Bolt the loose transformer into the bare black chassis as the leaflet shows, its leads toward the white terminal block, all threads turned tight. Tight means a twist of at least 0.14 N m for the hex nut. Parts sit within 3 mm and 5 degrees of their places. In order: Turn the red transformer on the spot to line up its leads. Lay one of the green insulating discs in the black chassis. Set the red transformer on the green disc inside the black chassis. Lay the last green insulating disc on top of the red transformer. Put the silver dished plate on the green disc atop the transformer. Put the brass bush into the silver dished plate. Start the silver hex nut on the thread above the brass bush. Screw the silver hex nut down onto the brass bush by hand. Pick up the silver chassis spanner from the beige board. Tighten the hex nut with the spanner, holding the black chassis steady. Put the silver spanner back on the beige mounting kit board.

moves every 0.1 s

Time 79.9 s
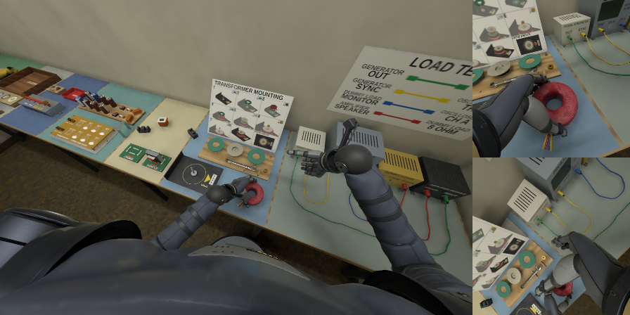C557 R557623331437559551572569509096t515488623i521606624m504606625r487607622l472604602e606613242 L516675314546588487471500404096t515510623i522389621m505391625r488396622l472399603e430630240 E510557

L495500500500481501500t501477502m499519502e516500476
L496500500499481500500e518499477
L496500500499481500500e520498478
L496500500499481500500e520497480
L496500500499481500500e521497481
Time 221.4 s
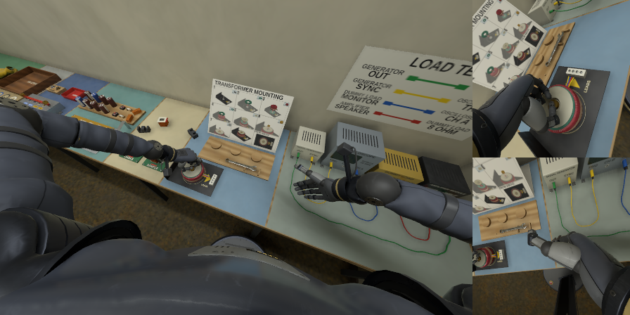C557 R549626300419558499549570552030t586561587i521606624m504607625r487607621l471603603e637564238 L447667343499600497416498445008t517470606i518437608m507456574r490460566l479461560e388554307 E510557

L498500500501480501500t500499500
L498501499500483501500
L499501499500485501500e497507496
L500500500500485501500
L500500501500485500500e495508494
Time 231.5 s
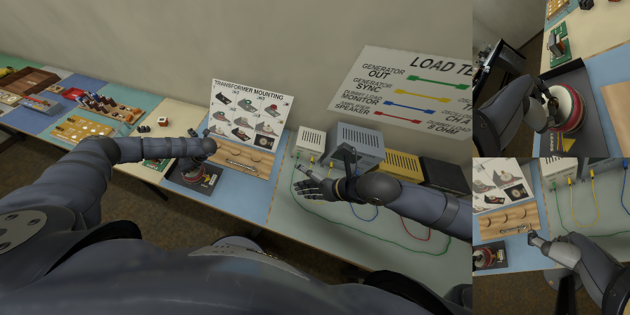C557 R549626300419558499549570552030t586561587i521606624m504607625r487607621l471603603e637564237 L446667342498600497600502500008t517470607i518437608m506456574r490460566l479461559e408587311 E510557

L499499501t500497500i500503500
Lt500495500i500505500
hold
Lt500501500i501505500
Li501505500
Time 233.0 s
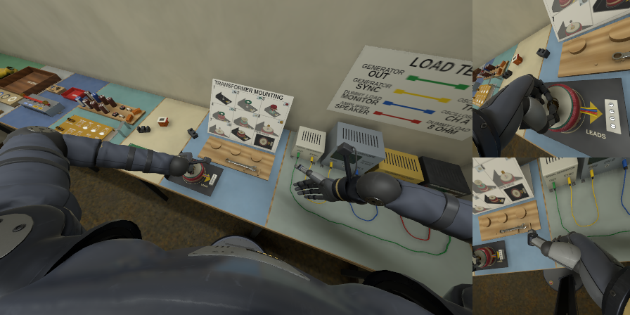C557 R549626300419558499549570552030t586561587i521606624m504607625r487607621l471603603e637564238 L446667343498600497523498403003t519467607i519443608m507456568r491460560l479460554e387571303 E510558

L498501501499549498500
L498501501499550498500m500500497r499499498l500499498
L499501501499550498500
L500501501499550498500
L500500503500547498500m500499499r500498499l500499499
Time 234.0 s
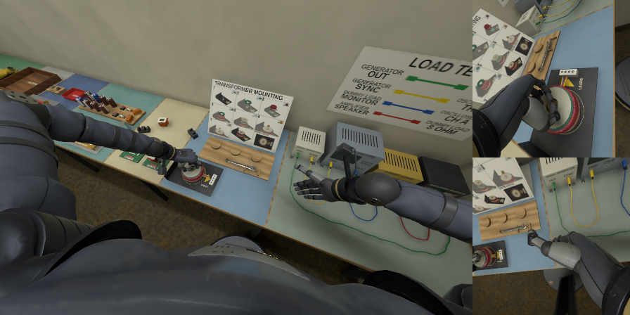C557 R549626300419558499549570552030t586561587i521606624m504607625r487607621l471603603e637564238 L447668342498600497404498471000t521464606i520445607m507455563r490458556l478458551e391554311 E510557

L497500506500515500500t496494497i500508496r500499499e505503504
L498500507500509500500
hold
Lt499495498
hold
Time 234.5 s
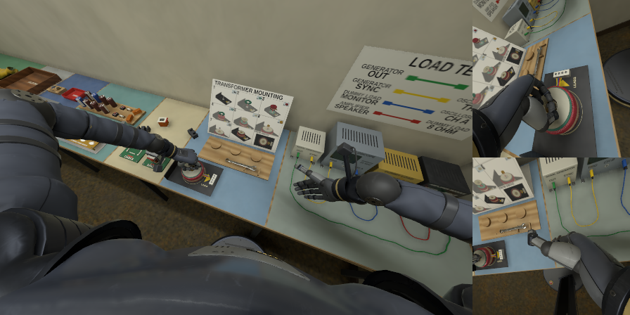C557 R549626300419558499549570552030t586561587i521606624m504607625r487607621l471603603e637564238 L447667342498600496401498486000t520462605i519445608m507455563r490457556l478458551e392554312 E510557

L497500508501501500500
L498500508501517499500e503509502
L498500507500532498500e507516504
L497500507500526499500e507513504
Lt497497499i501508496e504507503
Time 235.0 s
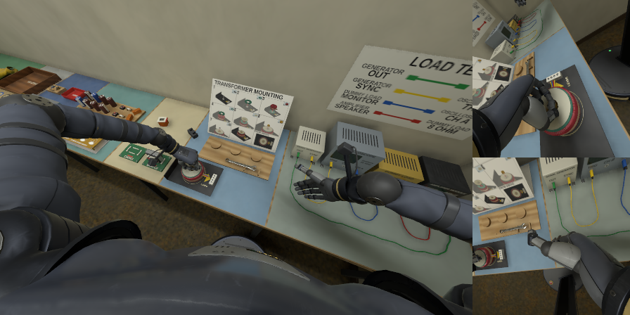C557 R549626300419558499549570552030t586561587i521606624m504607625r487607621l471603603e637564238 L447667341499600496402500519000t522458604i519446607m507455563r490457556l478458551e394558313 E510558

hold
hold
L499501501500500500500
hold
hold
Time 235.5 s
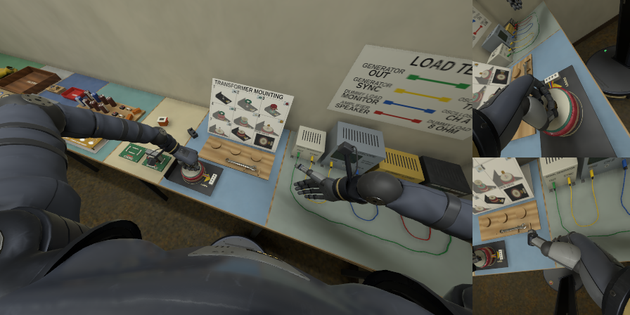C557 R549625300419558499549570552030t586561587i521606624m504607625r487607621l471603603e637564238 L447667341499600496402499521000t520458604i519447607m507455563r490457556l478458551e394558313 E510557

Lt498496498i501508496
hold
L500500500500500500500t498497499i501506497
Lt498499500i501504498m500500502r500501502l501501501
Lm500501503r500501503l501501502
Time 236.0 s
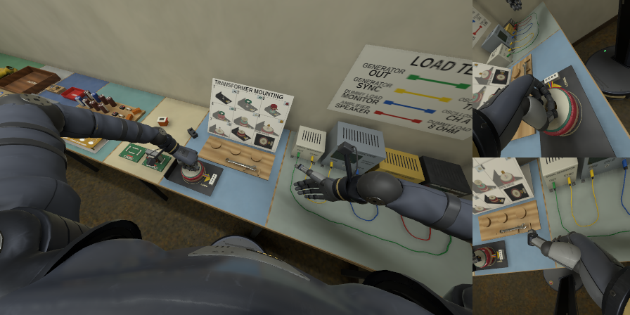C557 R549625300419558499549570552030t586561587i521606624m504607625r487607621l471603603e637564238 L447666340498600496402499522000t519459605i519448607m507455563r490457556l478458551e394557312 E510557

Lt499498499
L500500500
Lt499497498i501505497
Lm500500499r499500499
Li501506496m500499498l500500499
Lt500496497r500500498
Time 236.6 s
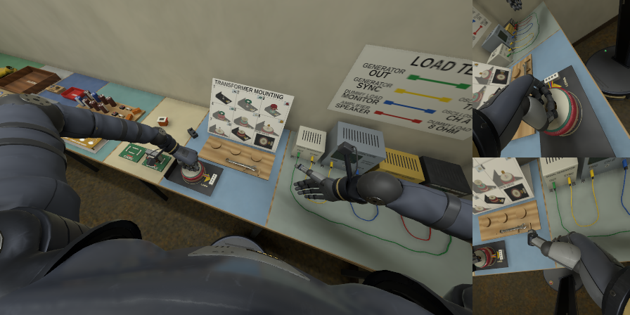C557 R549625300419558499549570552030t586561587i521606624m504607625r487607621l471603603e637564238 L447666340499600496402499521000t519459604i520449607m507455564r490458558l478459552e394557312 E510557

L500500504t499499498i500502497m500500501r500499500l500499500
L500501508500499500500t499506501i499493500m500501505r500500503l500500502
L500500509t498512503i498485501m500503507r500501504l501502506
L500500509501499500500t497514503i498484502m500501504r500502507l500501504
Lt498511502i498485502m500500502
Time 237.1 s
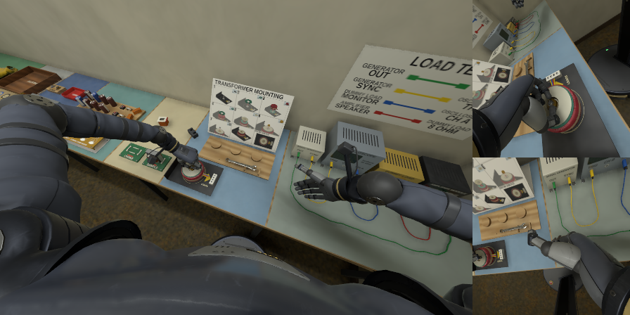C557 R549625300419558499549570552030t586561587i521606624m504607625r487607621l471603603e637564238 L447667343499600497402499520010t518471606i518435608m507457570r490459563l478460557e394558313 E510558

Lt499504500i499494501m500499504r500501504l500500502
Li499500500r500500502
Lt500499500i500503500
Ll500500501
hold
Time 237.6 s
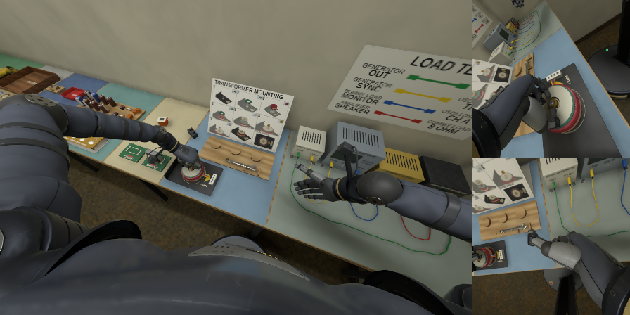C557 R549625300419558499549570552030t586561587i521606624m504607625r487607621l471603603e637564238 L447667343499600497402499520013t517473606i517433608m507457574r490460566l478460559e395558313 E510558

Lt500499500e497503497
L500499500i500501500
L501490500500499500500e493498495
L504477500500497500500e487492490
L512477502501492500500e490492493
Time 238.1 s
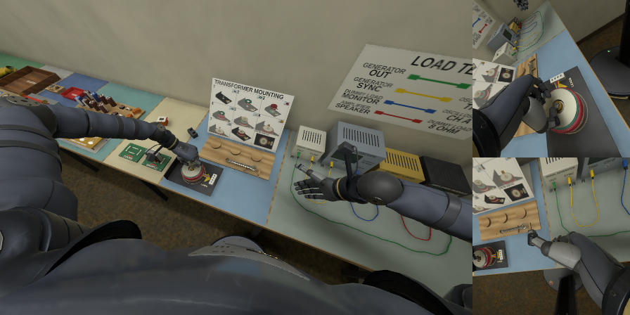C557 R549625300419558499549570552030t586561587i521606624m504607625r487607621l471603603e637564237 L448660343499600497401499517011t517472606i517434608m507457574r490460566l478460559e391557310 E510557

L522488505501486500500
L528498506501482500500
L530499507501481500500
L529500506501481500500
L529500506501481500500
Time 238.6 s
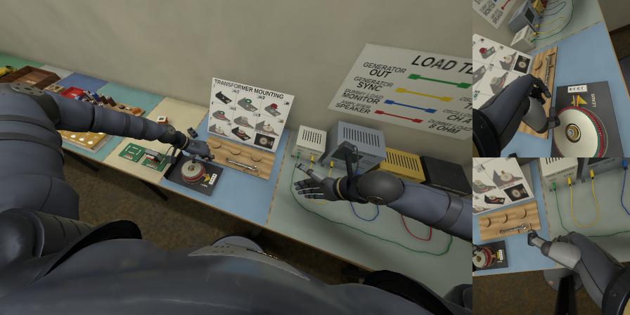C557 R549625300419558499549570552030t586561587i521606624m504607625r487607621l471603603e637563237 L461658346499600498401499487011t517472606i517434608m507457574r490460566l478460559e395552313 E510557

L529500506501482500500
L529500506501482500500
L525500505502484499500
L517501504502488500500
L512501503501491501500e511500506
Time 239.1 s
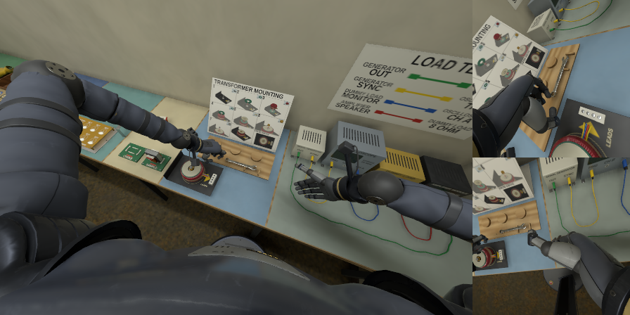C557 R549625300419558499549570552030t586561587i521606624m504607625r487607621l471603603e637564237 L475659350500600500410500456011t517472606i517434608m507457574r490460566l478460559e408547322 E510558

L511501502500492501500e509502504
L514502502500489500500
L522502504500485500500
L527501506501482500500e518510507
L528503506501482500500e512519504
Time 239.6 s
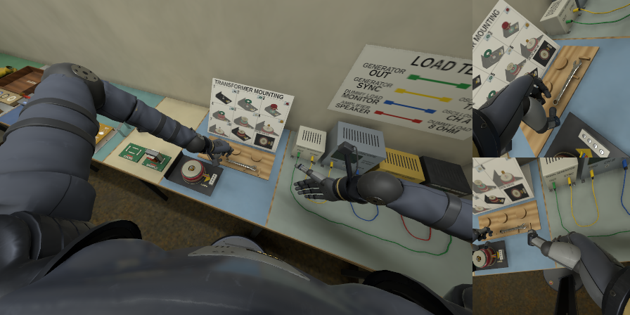C557 R549625300419558499549570552030t586561587i521606624m504607625r487607621l471603603e637564237 L486660352499600500425500434011t517472606i517434608m507457574r490460566l478460559e416550326 E510557

L526503505501482500500e512522503
L525503506501481500500e512524502
L526503506500481500500e513527501
L526503505500481501500e517526501
L526508505501482501500e525523502
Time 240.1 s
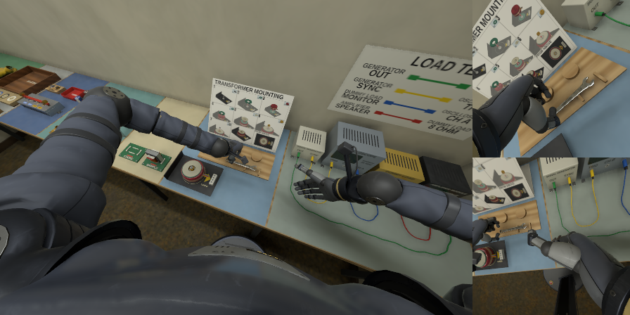C557 R549625300419558499549570552030t586561587i521606624m504607625r487607621l471603603e637564238 L501662355498600500452499412011t517472606i517434608m507457574r490460566l478460559e425563327 E510558

L525518505501483501500e531525501
L520525504501486500500e531526499
L510527503501492500500
L503521502
L500510500
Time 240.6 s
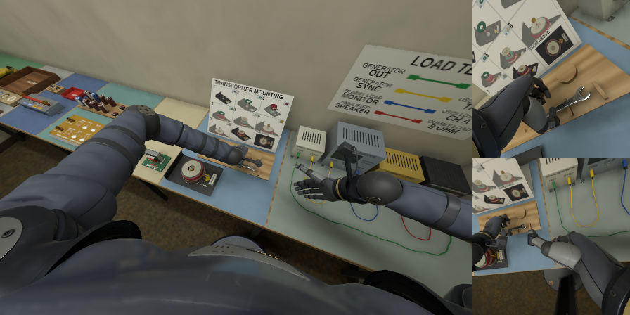C557 R549625300419558499549570552030t586561587i521606624m504607625r487607621l471603603e637564237 L507674357497600501467500405011t517472606i517434608m507457574r490460566l478460559e437575326 E510557

hold
hold
L500500500
L500502498500500499500
L501506493499502498500
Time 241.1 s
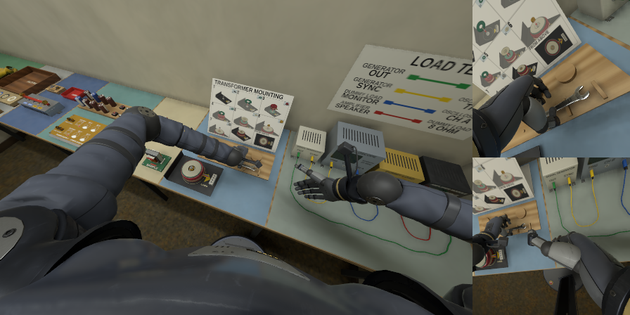C557 R549625300419558499549570552030t586561587i521606624m504607625r487607621l471603603e637564238 L507675356498600501467500406011t517472606i517434608m507457574r490460566l478460559e437576326 E510557

L501509491499503498500
L500510494
L500508498500501499500
L501504499
L500501500
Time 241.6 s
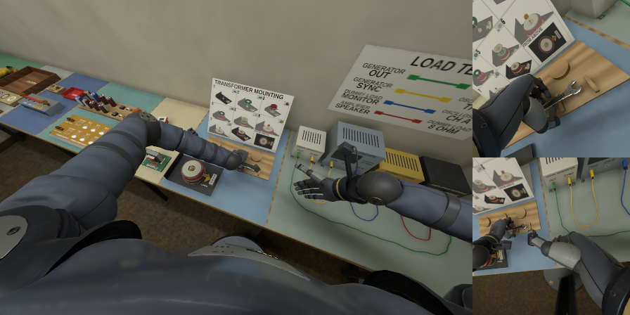C557 R549625300419558499549570552030t586561587i521606624m504607625r487607621l471603603e637564238 L508679354500600500464500407011t517472606i517434608m507457574r490460566l478460559e436579325 E510558

hold
hold
Lt501496500i501505500l501501501
hold
Lt500496500i500505500
Li501505500
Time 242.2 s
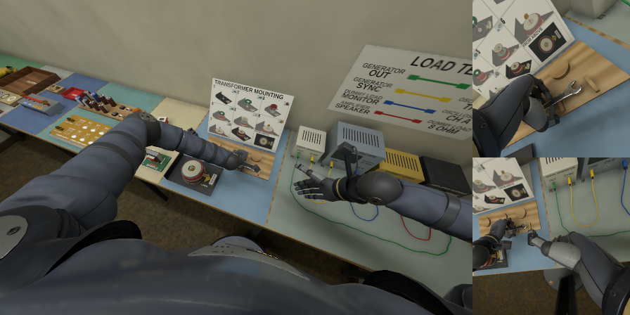C557 R549625300419558499549570552030t586561587i521606624m504607625r487607621l471603603e637564238 L508679354500600500464500407005t518468606i518439608m507457574r490460566l479461560e436579325 E510557

Lt500498500i501505500
Lt500498500i501505500
Lt500497500i500505500
Lt500500499i500502499
Lt500497498i500504497m500500498r500500498l500499498
